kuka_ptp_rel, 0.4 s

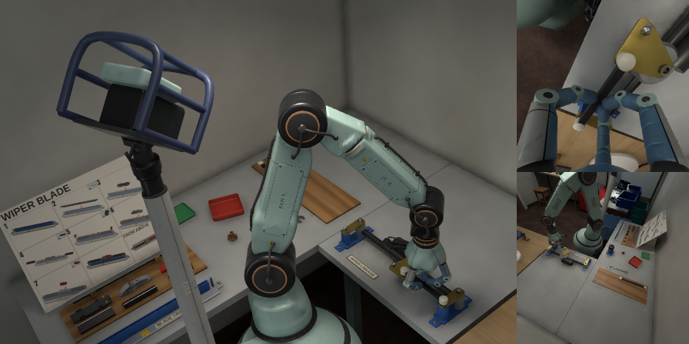R joints 115 16 129 18 41 -52, -166 -341 64, 1 -2 -100, 23 -97 2, 7, tips 0 -17 132, 3 6 131, -8 6 130. Torso joints 148. Base. Camera -1026 301 1227, 77 -24 -59, -39 -91 -13

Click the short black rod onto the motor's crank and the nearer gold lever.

PTP_REL {A1 -0.30, A2 1.34, A3 0.23, A4 0.63, A5 -1.48, A6 -0.51}
GRIP(8.4)
